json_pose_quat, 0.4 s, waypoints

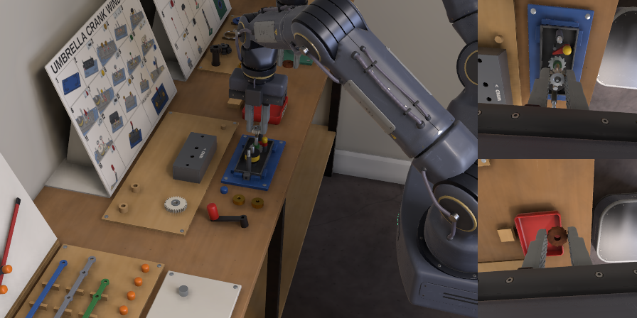R 494 -353 110, 0 0 -100, -100 -3 0, 26. L 500 -113 83, 0 0 -100, -100 -3 0, 19. Base. Camera 147 1218 1010, 23 -77 -59, -96 -29 1
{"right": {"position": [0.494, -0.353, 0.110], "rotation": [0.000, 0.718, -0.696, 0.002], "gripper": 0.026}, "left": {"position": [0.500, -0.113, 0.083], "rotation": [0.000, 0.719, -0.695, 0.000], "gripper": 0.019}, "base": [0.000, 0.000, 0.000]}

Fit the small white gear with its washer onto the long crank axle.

{"right": {"gripper": 0.017}, "left": {"position": [0.500, -0.112, 0.065], "gripper": 0.010}}
